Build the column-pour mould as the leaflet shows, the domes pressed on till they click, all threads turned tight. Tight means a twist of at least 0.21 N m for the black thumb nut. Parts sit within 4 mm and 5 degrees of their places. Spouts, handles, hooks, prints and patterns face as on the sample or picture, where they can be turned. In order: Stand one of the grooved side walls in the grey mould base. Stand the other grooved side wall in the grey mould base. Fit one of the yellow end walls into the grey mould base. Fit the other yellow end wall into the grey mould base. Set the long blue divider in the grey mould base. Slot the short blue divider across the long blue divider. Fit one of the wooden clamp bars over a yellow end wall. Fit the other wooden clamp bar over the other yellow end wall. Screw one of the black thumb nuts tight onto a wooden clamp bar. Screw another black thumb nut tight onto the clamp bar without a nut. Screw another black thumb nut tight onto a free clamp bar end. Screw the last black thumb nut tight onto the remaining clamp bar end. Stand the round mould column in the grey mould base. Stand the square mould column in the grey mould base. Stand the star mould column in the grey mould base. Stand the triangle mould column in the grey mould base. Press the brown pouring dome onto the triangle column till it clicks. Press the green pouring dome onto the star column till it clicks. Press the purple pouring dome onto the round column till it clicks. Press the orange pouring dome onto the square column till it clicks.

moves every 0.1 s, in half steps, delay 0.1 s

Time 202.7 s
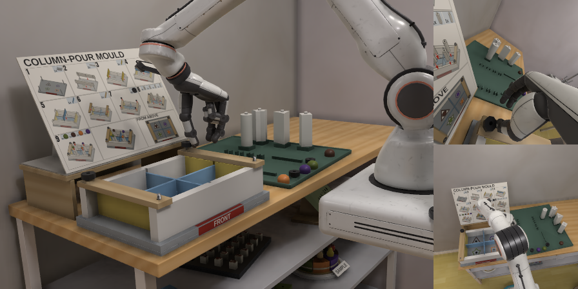C513 R484567574503600504575495566040t519537676i534598678m509597678r486558588l469557579e545460512

R456500538t504497500r500500503l501500502
R485498562t506500500r500500503l500500502
R527498559t506503499r500500503l500500502
R558498537t504507499l500499502
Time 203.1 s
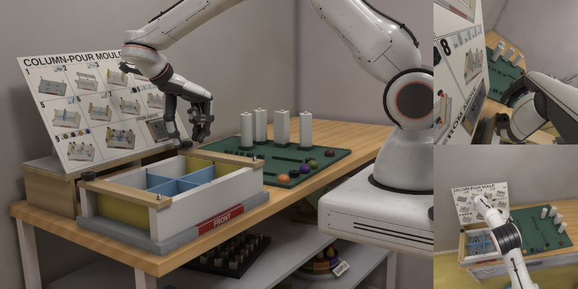C513 R476568582504600503575494566049t522528677i534598678m509598678r486558591l469556582e541465517

R564498496t500508499r500500502
R551498461t496507499l501499501
R514498441t494503500
R478500442t493499500
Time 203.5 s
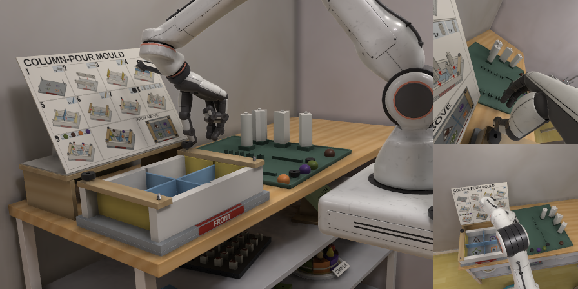C513 R487567580503600504576495565038t525539676i534598678m509598678r486557594l469555584e548459513

R450502467t496496501
R440502501t499492502
R456500538t503491502
R485498562t507496501
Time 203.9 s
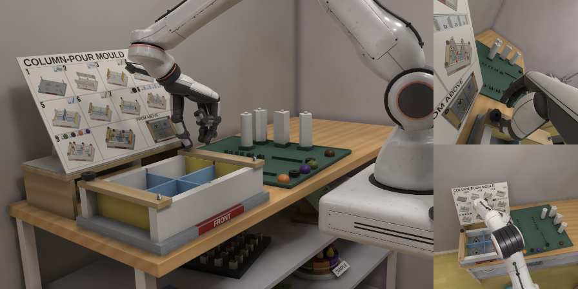C513 R477568575504600504575494566043t515534677i534598678m509598678r486557594l470555584e541464514

R527498559t507502500
R557498538t505507499
R565498498t500510499
R552500463t496509499
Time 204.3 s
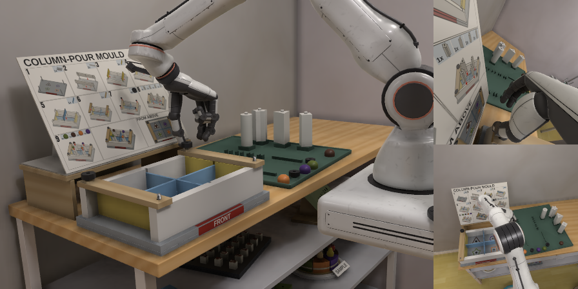C513 R483568585504600503576495565046t529531677i534598678m509598678r486557594l470555584e546461516

R516500440t493504499
R479500439t494499500
R450500467t496497500
R440500501t498493501
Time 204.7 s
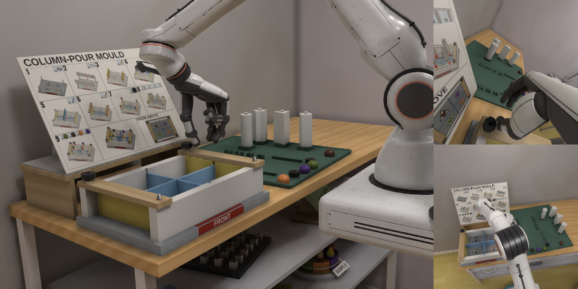C513 R484568574503600504575495565035t520542675i534598678m509598678r486558594l470555584e545461512

R456500538t502492502
R484500563t507495501
R527500562t508501501
R558500540t506507499
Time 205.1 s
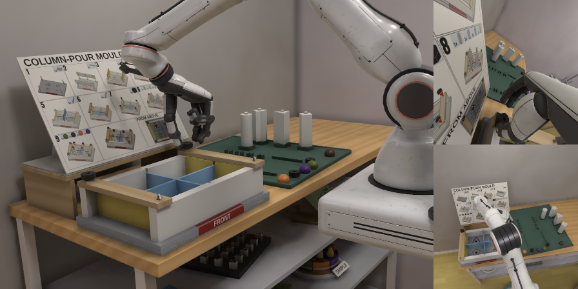C513 R476568581504600503575494566051t520526677i534598678m509598678r486558594l470555584e541465517

R567498497t501510499
R554498459t496509499
R516498440t494503500
R477500440t495499500
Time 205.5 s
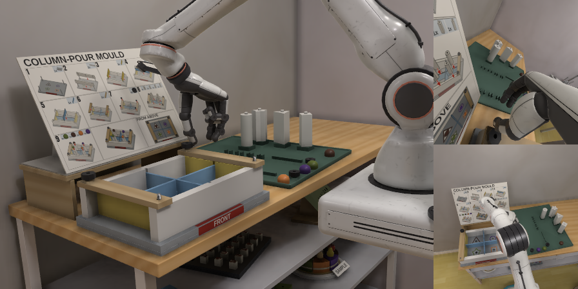C513 R487568579503600503576495565039t524538676i534598678m509598678r486558594l470555584e548459513

R448500468t498497500
R438500502t500493501
R453500541t503493501
R483500566t507497501
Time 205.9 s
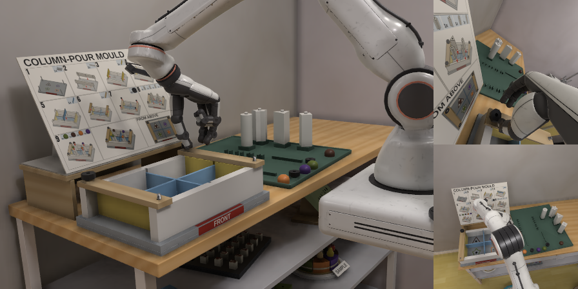C513 R477568575504600504575494566043t516534676i534598678m509598678r486558594l470555584e541465514

R527500562
R559498539t504505500
R568496496t501505499
R554496459t497505499
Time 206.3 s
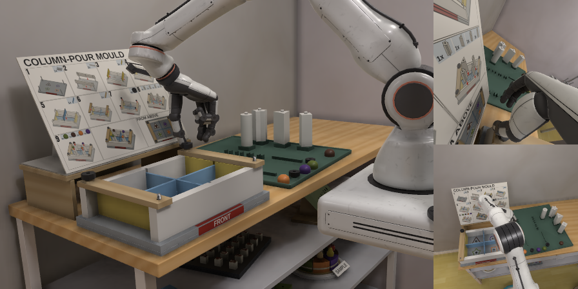C513 R483568585504600503575495565045t527532677i534598678m509598678r486558594l470555584e546461516

R516498437t495502499
R478500437t495499500
R447500467
R437500505t499496501
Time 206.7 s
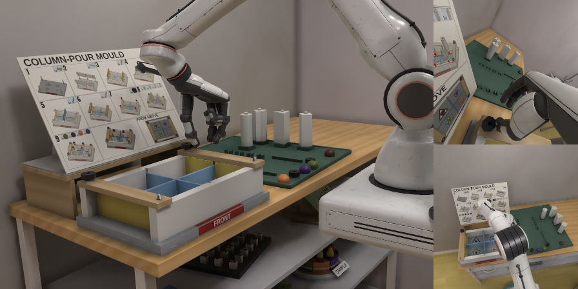C513 R484568573503600504575495566039t520538676i534598678m509598678r486558594l470555584e545460512

R454500542t502497501
R483498566
R527498562t505502500
R558498540t504507499
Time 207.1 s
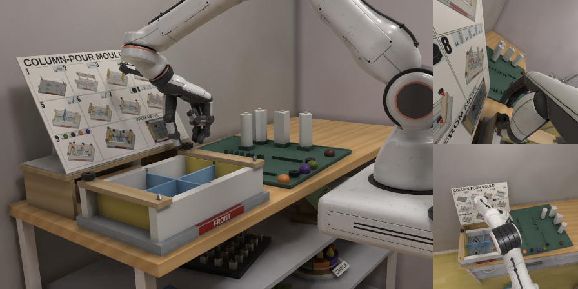C513 R476568582504600503575494566049t521528677i534598678m509598678r486558594l470555584e541465517

R569498497t501507499
R557498459t496507499
R516498437t495502500
R478498437t497500500
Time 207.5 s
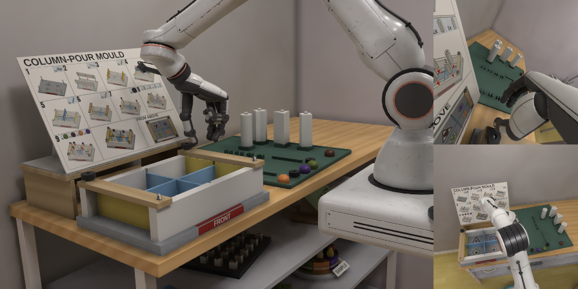C513 R488568579503600503575495566040t523537676i534598678m509598678r486558594l470555584e548459513

R446500465t499498500
R433500496
R451502508495500503500t502496501
R482504506491500509500
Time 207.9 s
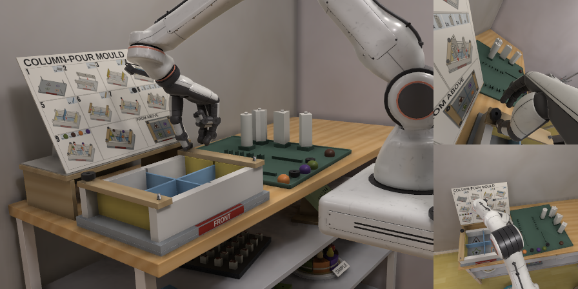C513 R476568573504600504575494566042t520535676i534598678m509598678r486558594l470555584e541464513

Rt501500500
Rt500501500
R502498499500500503500
hold
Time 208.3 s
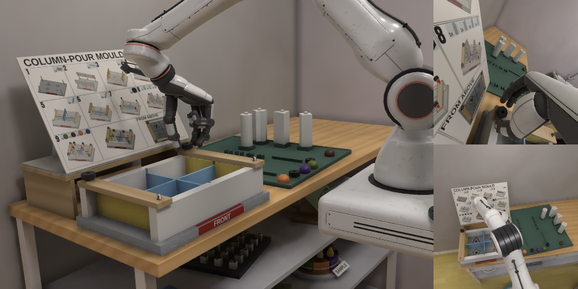C513 R475569573500600500575499566042t521535677i534598678m509598678r486558594l470555584e542463513

R503498500
hold
hold
R502498499500470500500
R502498499500442500500
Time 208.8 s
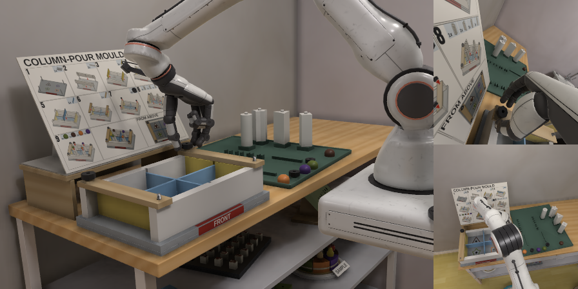C513 R475569574500600500574500567042t521535677i534598678m509598678r486558594l470555584e544462512

R503496498500432500500
R503496500500430500500
R503496500501430502500
R504496499501430502500
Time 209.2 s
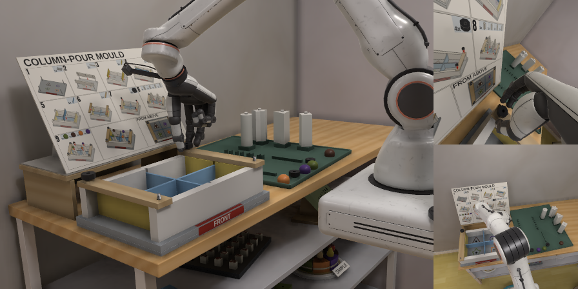C513 R475569573501600499531500595042t521535677i534598678m509598678r486558594l470555584e555453508

R503496498501430502500
R502498499501430502500
R503498500501430502500
R503496500501432502500
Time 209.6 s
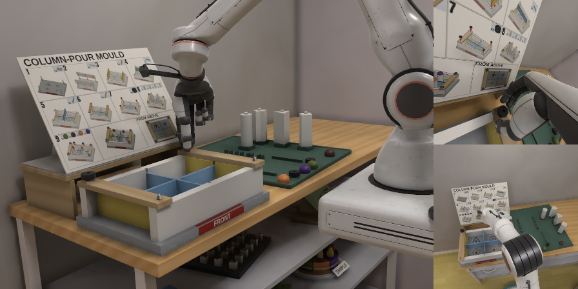C513 R475569573501600500479500598042t521535677i534598678m509598678r486558594l470555584e567448506

R504496499500442503500
R504496499500448503500
R503496500500454503500
R503498500500464503500
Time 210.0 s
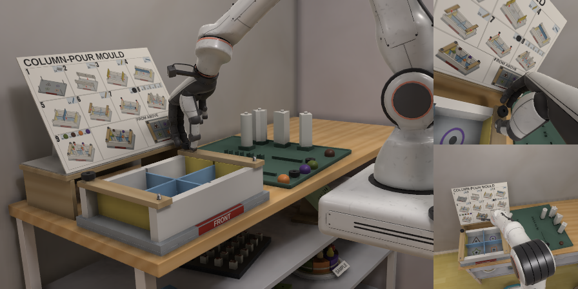C513 R475569573501600500440501580042t521535677i534598678m509598678r486558594l470555584e573446506

R502498503500472503500
R503496500498476501500
R503496500500478500500
R503498500501478502500
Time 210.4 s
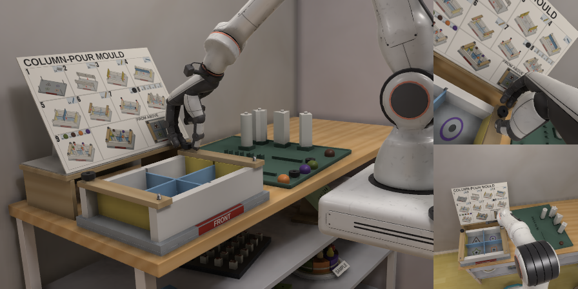C513 R475569573501600500425501566042t521535677i534598678m509598678r486558594l470555584e574446507

R503500500498478501500
R503500500498478501500
R500498500500476500500
R502498499500476500500
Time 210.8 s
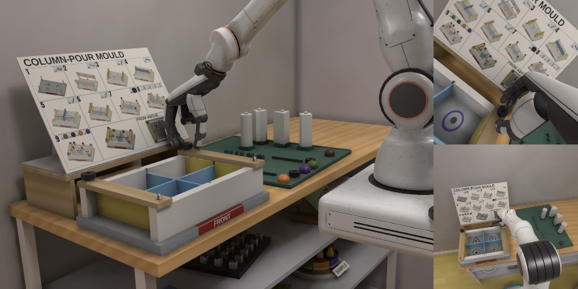C513 R475569573501600500415500552042t521535677i534598678m509598678r486558594l470555584e574446509

R502498499498476501500
R502498499498476501500
R503498500501474502500
R502498499501464502500
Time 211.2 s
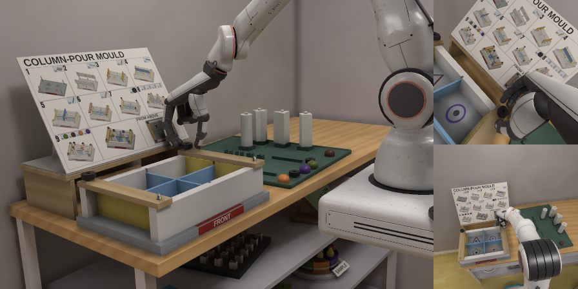C513 R475569573501600500407501536042t521535677i534598678m509598678r486558594l470555584e574447511

R503496500500454500500
R501496502498458501500
R501498502498476501500
hold
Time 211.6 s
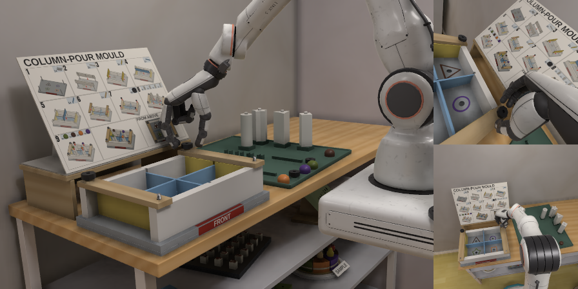C513 R475569573500600500400500508042t521535677i534598678m509598678r486558594l470555584e572449516

hold
hold
Rt500505500i500496500m500495500
hold
Rt500505500i500496500m500495500
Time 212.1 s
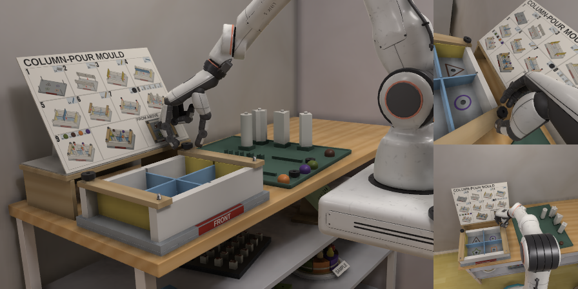C513 R475569573500600500400500507038t521537677i534596678m509596678r486558594l470555584e571449516

Rt500505500i500496500m500495500
Rt500505500i500496500m500495500
Rt500505500i500496500m500495500
Rt500500499i500495500m500495500
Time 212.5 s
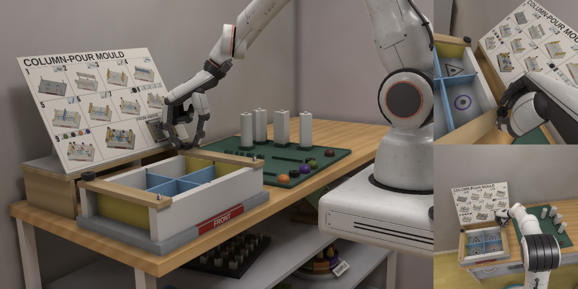C513 R475569573500600500400500507027t521542677i534591678m509590678r486558594l470555584e571449516

Ri500495500m500500499
Ri500495500m500500499
Ri499500500m500498499
Rt501511498i499496499m500493498r500500499l500500499
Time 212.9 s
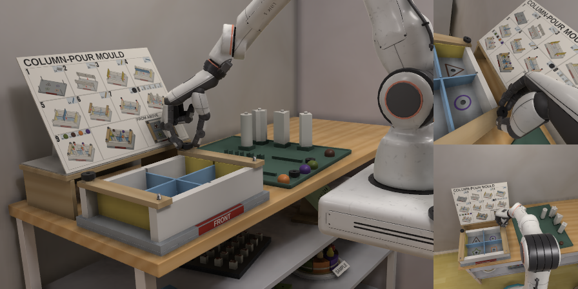C513 R475569573500600500400500507025t521542676i534587678m509589678r486558594l470555584e571449516

Rt502521495i498492497m499488496r500500496l501500496
R504498499500508500500t502524493i498489496m499487495l501501496
R503498498500526500500t502525492i498488496m499487495r500500496l501501496
R503498498500542500500t502525492i498487496m500486495r500500496l501501496
R503498498500542500500t504527491i498486495m500485494r500500496
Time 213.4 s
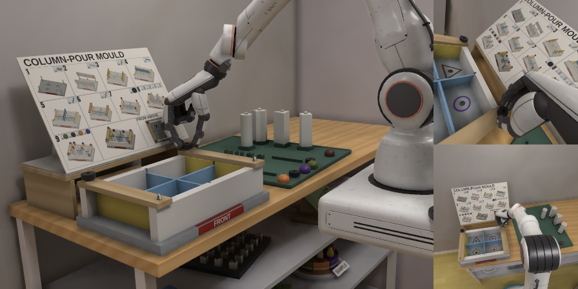C513 R475569573500600499402500520021t520545676i533586678m508587678r486557589l470556580e573448513

R503498500500534500500t505530490i497485495m500483493r500501496l500501497
R503500500502528499500t507533488i497483494m499481492r500501496l500501497
R503498500502526499500r500501496l500501497
R504500499502526499500t507534487r500501496l500501497
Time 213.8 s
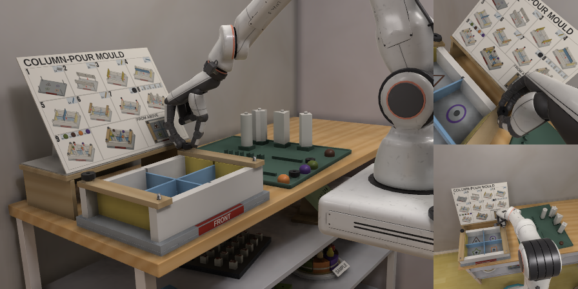C513 R475569573500600500410500543020t519546676i534585678m509587678r486558584l470558576e574447510

R504500499500526500500l500501497
R503498500500524500500r499502498l500501498
R503498500500524500500
R503500500500524500500
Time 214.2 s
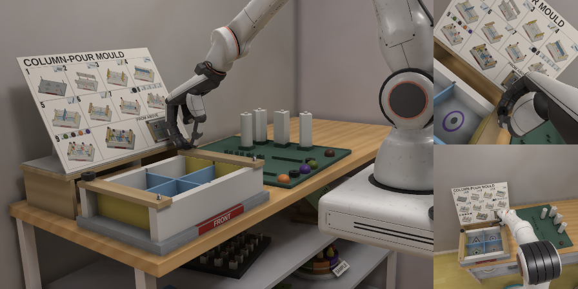C513 R475569573500600500419500559019t519546676i535585678m508587678r486559581l469559573e574446508

R503500500500524500500t509533488r500502499
R503498500500526500500
R504500499502530499500
R506500501502536499500
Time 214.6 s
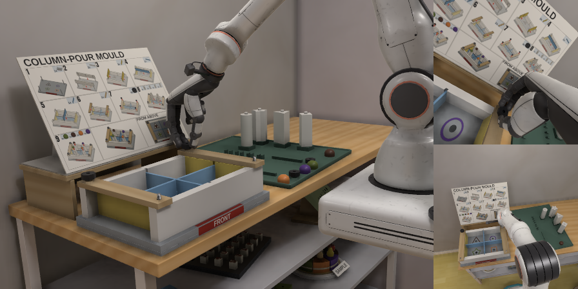C513 R475569573500600500431500572019t518546676i535585678m508587678r486561580l469559572e574446506

R504500502500540500500
R504500502499546498500
R504498502499556498500t511533487i496483493
R504498502500566500500
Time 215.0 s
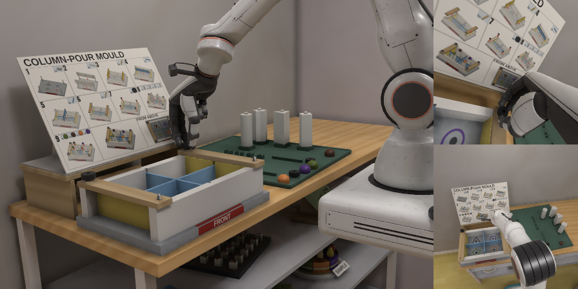C513 R475569573500600499456500590019t518546676i535585678m508587678r486561580l469559572e570447506

R506500501502568499500
R504498499500556497500
R506498501499530498500t514533487m499481491
hold
